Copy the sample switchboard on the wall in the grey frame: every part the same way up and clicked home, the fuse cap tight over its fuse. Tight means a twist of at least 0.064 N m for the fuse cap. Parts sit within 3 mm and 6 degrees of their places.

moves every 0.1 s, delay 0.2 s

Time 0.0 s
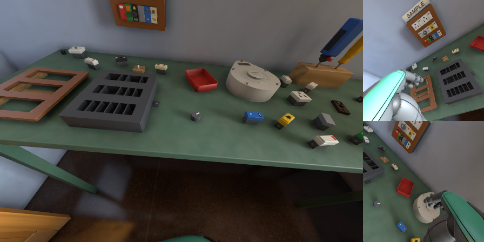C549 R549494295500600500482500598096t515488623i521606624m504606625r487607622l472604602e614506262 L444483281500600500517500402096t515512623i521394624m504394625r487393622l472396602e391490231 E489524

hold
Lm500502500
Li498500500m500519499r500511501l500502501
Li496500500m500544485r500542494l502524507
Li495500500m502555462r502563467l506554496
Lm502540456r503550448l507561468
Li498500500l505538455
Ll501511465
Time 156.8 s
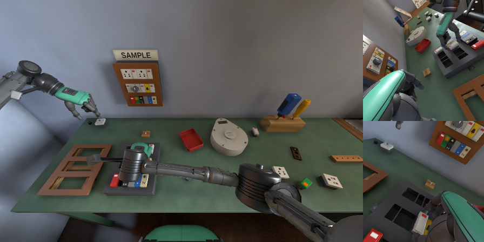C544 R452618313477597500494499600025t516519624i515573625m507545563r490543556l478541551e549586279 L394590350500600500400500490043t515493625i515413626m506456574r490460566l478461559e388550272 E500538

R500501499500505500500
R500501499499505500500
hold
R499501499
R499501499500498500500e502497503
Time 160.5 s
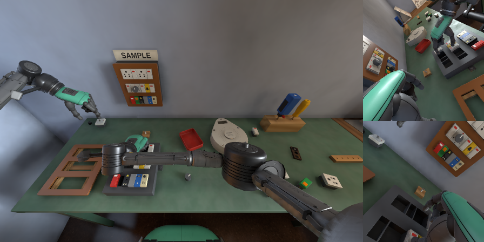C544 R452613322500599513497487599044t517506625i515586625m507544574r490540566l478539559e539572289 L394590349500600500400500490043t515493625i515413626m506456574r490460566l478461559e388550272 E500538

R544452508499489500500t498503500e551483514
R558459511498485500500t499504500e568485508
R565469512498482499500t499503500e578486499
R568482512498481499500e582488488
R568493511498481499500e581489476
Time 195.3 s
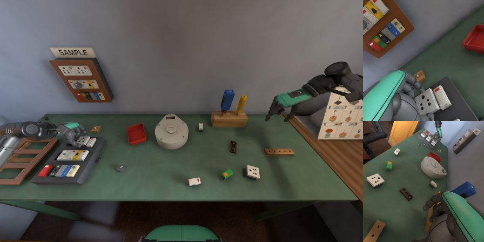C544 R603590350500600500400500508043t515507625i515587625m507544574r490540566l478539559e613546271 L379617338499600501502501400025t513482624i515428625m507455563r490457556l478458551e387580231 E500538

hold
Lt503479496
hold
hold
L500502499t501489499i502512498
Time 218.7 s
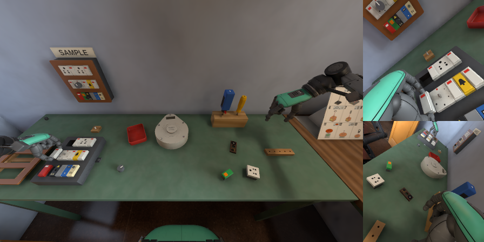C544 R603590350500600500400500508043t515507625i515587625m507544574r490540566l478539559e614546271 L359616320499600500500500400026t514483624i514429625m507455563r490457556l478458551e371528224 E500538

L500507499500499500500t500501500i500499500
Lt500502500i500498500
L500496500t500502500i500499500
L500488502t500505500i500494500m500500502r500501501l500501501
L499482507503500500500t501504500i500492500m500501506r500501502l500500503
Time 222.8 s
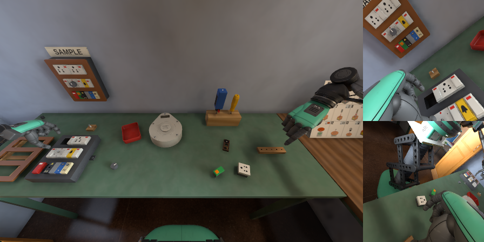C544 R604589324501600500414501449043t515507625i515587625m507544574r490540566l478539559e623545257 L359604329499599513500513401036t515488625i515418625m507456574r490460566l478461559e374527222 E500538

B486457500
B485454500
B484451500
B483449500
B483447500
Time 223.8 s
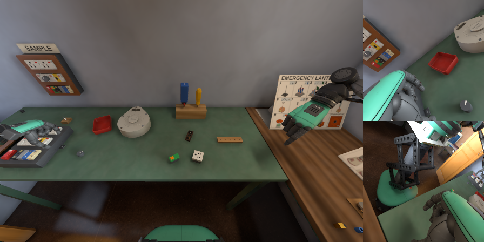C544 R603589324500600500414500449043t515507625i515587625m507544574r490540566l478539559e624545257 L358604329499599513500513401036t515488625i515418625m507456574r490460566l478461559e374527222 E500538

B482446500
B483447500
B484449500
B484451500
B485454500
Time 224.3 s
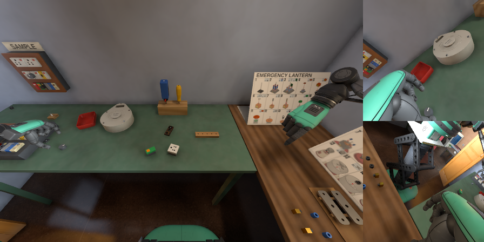C544 R603589324500600500414500449043t515507625i515587625m507544574r490540566l478539559e624545257 L358603329499599513500513401036t515488625i515418625m507456574r490460566l478461559e374527223 E500538

B486458500
B487461500
B488465500
B490469500
B491474500
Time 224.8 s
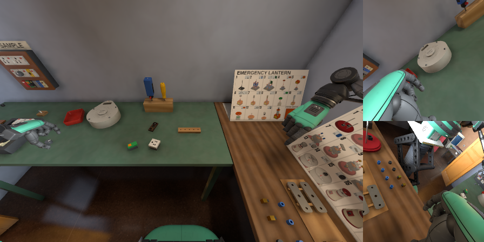C544 R603589324500600500414500449043t515507625i515587625m507544574r490540566l478539559e621545258 L358603329499599513500513401036t515488625i515418625m507456574r490460566l478461559e371527223 E500538

B493478500
B495483500
B496488500
B498494500
hold
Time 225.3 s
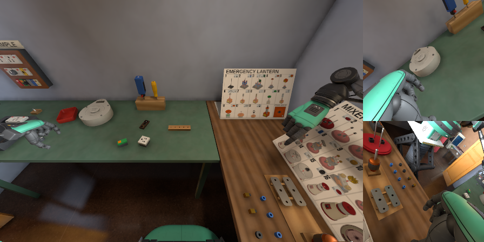C544 R603589324500600500414500449043t515507625i515587625m507544574r490540566l478539559e621545257 L358603329499599513500513401036t515488625i515418625m507456574r490460566l478461559e371527223 E500538

hold
hold
hold
hold
L503499498500498500500t500505500i500495500
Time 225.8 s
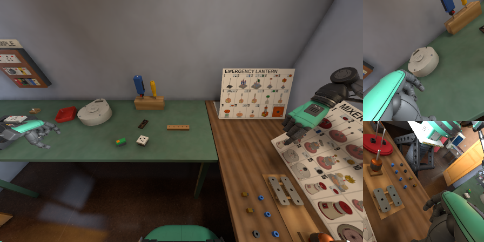C544 R604589323501600500414500449043t515507625i515587625m507544574r490540566l478539559e622545257 L358604329499599513500513401036t515488625i515418625m507456574r490460566l478461559e372526223 E500538

L505500497499494500500
L510501495499489500500
L515501494499486500500e501493496
L518500493499484500500e501498493
L521499493498479500500e500505493
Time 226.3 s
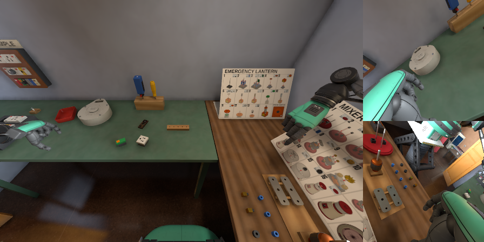C544 R603589324501600500414500449043t515507625i515587625m507544574r490540566l478539559e621545257 L362604327497599512511512401043t515493625i515414625m507456574r490460566l478461559e372523222 E500538

L527501492498473499500e499512498
L532498494499468499500e498514507
L537499495498463499500e497521522
L541499497497459499500
L544499502497457499500
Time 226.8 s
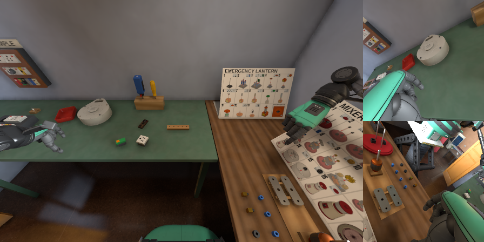C544 R603589324500600500414500449043t515507625i515587625m507544574r490540566l478539559e621545258 L375604323495600508554509416043t515493625i515414625m507456574r490460566l478461559e371529223 E500538

L545501507497457498500
L545501515498457497500
L544501520498457497500e531538574
L542504523497460498500e538528570
L539508524498464498500e539506564
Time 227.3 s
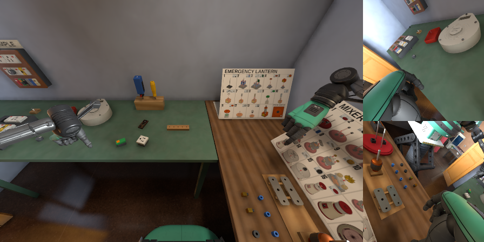C544 R603589324501600500414501449043t515507625i515587625m507544574r490540566l478539559e621545258 L397604328496600503597505478043t515493625i515414625m507456574r490460566l478461559e378548255 E500538

L536513524499467498500e539492556
L531518525500469499500e541495547
L527521522500474499500e539505535
L518517514500483499500e527508520
L509510506500491499500
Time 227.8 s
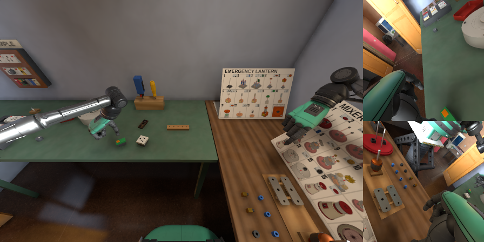C544 R603589324501600500414501449043t515507625i515587625m507544574r490540566l478539559e621545257 L417612342498600500590502543043t515493625i515414625m507456574r490460566l478461559e398550282 E500538

hold
hold
hold
hold
L500510500500501499500t500497500i500505500
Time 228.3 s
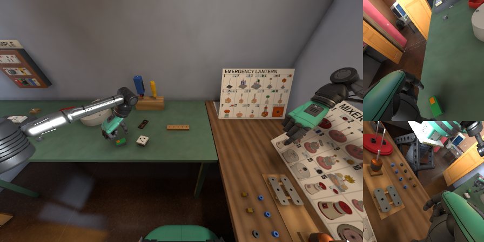C544 R603589324500600500414500449043t515507625i515587625m507544574r490540566l478539559e621545258 L419614343499600500587501550043t515493625i515414625m507456574r490460566l478461559e402552285 E500538

L500520500t500496500
L499524499501501499500i500505500
L499522500t500497500i500505500
L500516500t500497500i500505500
L501509500i500505500
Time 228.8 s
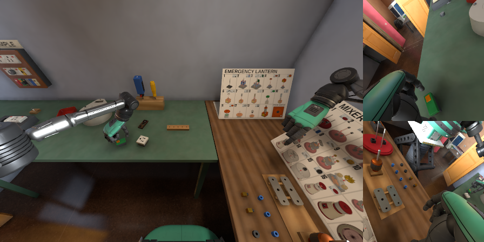C544 R603589324500600500414500449043t515507625i515587625m507544574r490540566l478539559e621545258 L419622343500600500587499549037t515490625i515419625m507456574r490460566l478461559e403555284 E500538

L500503500500500500500t500497500i500505500
Lt500497500i500505500
Lt500496500i500505500
Lt500495500i500505500
Lt500497499i500503499
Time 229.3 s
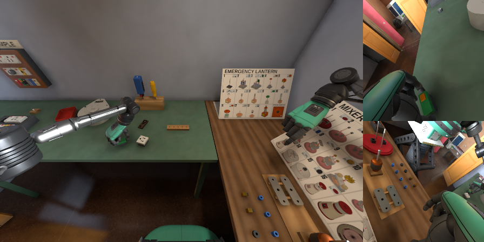C544 R603589324500600500414500449043t515507625i515587625m507544574r490540566l478539559e621545258 L419626343501600500588499548029t515485625i515427625m507456574r490460566l478461559e404556284 E500538

L500499500t500489498i501510498m500500498r500500498l501499499
L500496500t501481496i502518495m500500497r500500497l501499497
L500490499t502478496i503521495m500500497
L500476499t502478496i503522494m500500497r500500497l501500498
L500463500m500500497r500500497l500500498e493483501
L500457500m500500497l500500498e492474503
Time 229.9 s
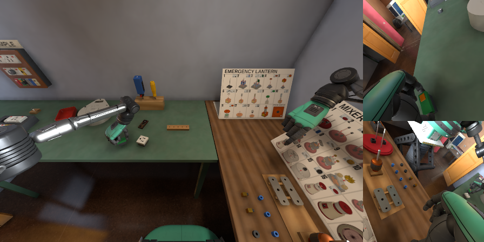C544 R603589324500600500414500449043t515507625i515587625m507544574r490540566l478539559e621545257 L419623343501600500587499548026t515483624i516429625m507456571r490460563l479460557e402555284 E500538

L499459500m500500497r500500497l500500498e493468503
L499471499m500500497l500499498e496475503
L499483500m500500497r500499497l500499498e499484502
L500494500499500501500
Lm500499498l500499498
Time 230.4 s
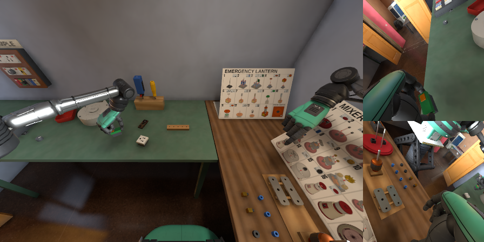C544 R603589323500600500414500449043t515507625i515587625m507544574r490540566l478539559e621545258 L419604343501600501587499549026t515483624i516429625m507456565r490459559l479459553e399542285 E500538

Lm500499498r499499498
hold
hold
B501505500
B503515500
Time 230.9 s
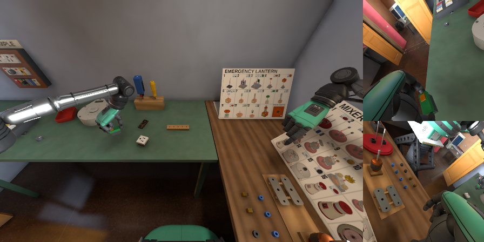C544 R603589324500600500414500449043t515507625i515587625m507544574r490540566l478539559e621545258 L419604343500600500587500548026t515483624i516429625m507455563r490458556l478458551e400542285 E500538

B505526500
L495502500500500499500 B508536500
B510545500
B511553500
B512559500
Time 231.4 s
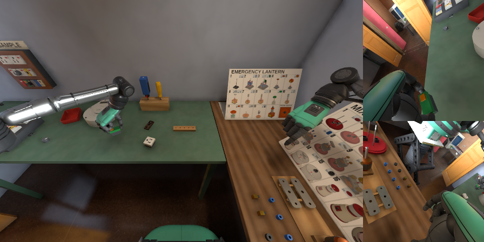C544 R603589324500600500414500449043t515507625i515587625m507544574r490540566l478539559e621545258 L419604343500600500587500548026t515483624i516429625m507455563r490458556l478458551e399542285 E500538

B513564499
B514567499
B514568500
B514568500
B514565500
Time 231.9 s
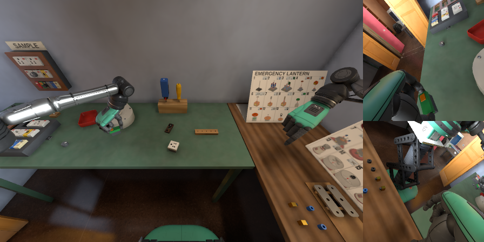C544 R603589324500600500414500449043t515507625i515587625m507544574r490540566l478539559e621545258 L419604343500600500587500548026t515483624i516429625m507455563r490458556l478458551e400542285 E500538

B513560500
B511554500
B509547500
B508538500
B506527500
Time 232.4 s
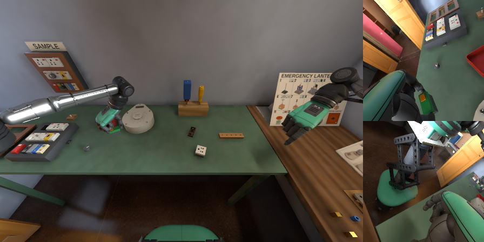C544 R604589323501600500414501449043t515507625i515587625m507544574r490540566l478539559e622545257 L419604343500600500587500548026t515483624i516429625m507455563r490458556l478458551e400542285 E500538

B504517500
hold
hold
hold
hold
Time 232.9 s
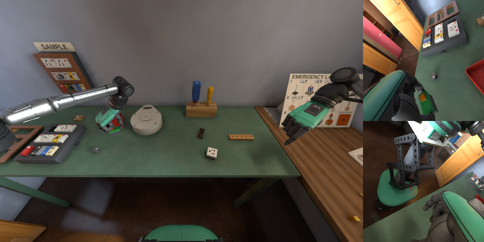C544 R603589324501600500414501449043t515507625i515587625m507544574r490540566l478539559e622545257 L419604343500600500587500548026t515483624i516429625m507455563r490458556l478458551e400542285 E500538

hold
L495500500500502500500
L491499498500506500500e493493496
L478499496500514500500e481487485
L463499493500523500500e471487475
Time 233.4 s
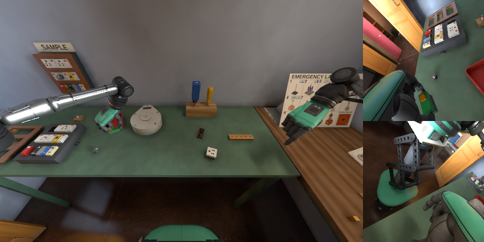C544 R603589323500600500414500449043t515507625i515587625m507544574r490540566l478539559e621545257 L417604343500600500589500545026t515483624i516429625m507455563r490458556l478458551e398541284 E500538

L449500491500531500500e461489460
L441500489500536500500e457492447
L437500489501538500500e460498439
L437499489501539500500
L437499488501539500500
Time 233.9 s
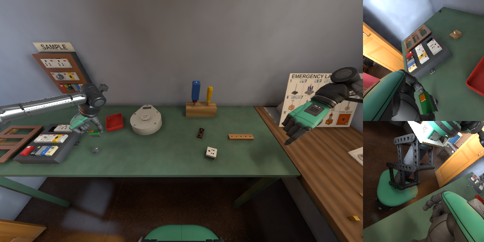C544 R603589324500600500414500449043t515507625i515587625m507544574r490540566l478539559e621545257 L392604338500600500600500491026t515483624i516429625m507455563r490458556l478458551e380536262 E500538

L438500488501539500500
L437500489501539500500
L438500490501539500500
L443499491501536500500
L448498492502532500500
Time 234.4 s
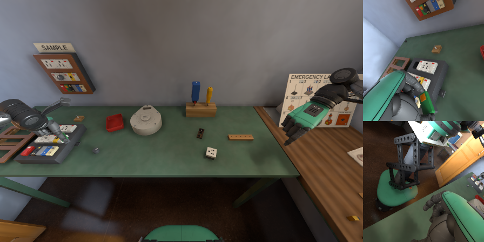C544 R603590324500600500414500449043t515507625i515587625m507544574r490540566l478539559e621545258 L359604332500600499570499428026t515483624i516429625m507455563r490458556l478458551e371536232 E500538

L452498492502529499500
L455499493502526499500t503478495r500499500
L457500494501525500500
L461504494501524501500
L466511495501522500500
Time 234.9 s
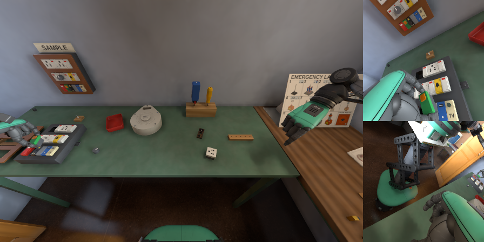C544 R603590324500600500414500449043t515507625i515587625m507544574r490540566l478539559e621545258 L335605327501600499525499403026t516483624i516429625m507455563r490458556l478458551e371536229 E500538

L475515497501517500500
L487512499502509501500
L495507500
L499503499
hold
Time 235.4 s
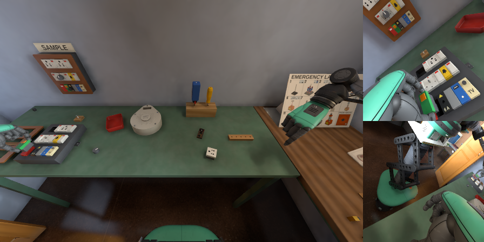C544 R603590324500600500414500449043t515507625i515587625m507544574r490540566l478539559e621545257 L324610325500600500501500400026t516483624i516429625m507455563r490457556l478458551e372538240 E500538

hold
hold
L500499500500501500500
L500500500
L503503499499501503500t500478496
L506505499499502505500
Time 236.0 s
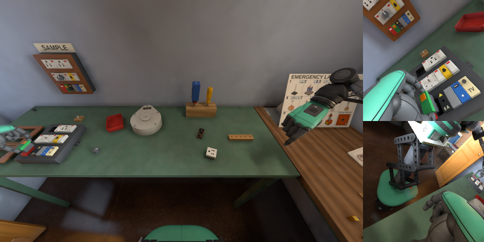C544 R603590324500600500414500449043t515507625i515587625m507544574r490540566l478539559e621545258 L324610325500600501500501400026t516483624i516429625m507455563r490457556l478458551e372538240 E500538

L505507499500502505500
L502508499
L501508499
L500507500
L500506500
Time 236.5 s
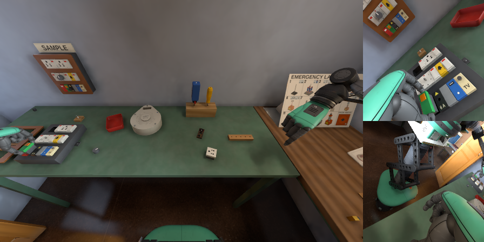C544 R603590324500600500414500449043t515507625i515587625m507544574r490540566l478539559e621545258 L325615325494600500498500400026t515483624i516429625m507455563r490457556l478458551e372538238 E500538

L500505501
L500504500
L500505499
hold
hold
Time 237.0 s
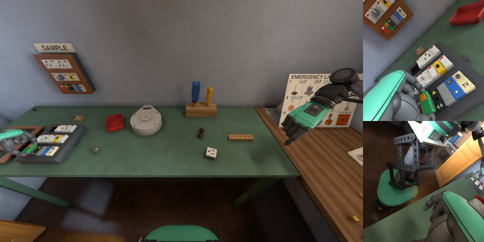C544 R603590324500600500414500449043t515507625i515587625m507544574r490540566l478539559e621545258 L325617325494600500498500400026t515483624i515429625m507455563r490457556l478458551e372539239 E500538

hold
L500502500500499501500
L500503500500498500500
L500504500
L500504500
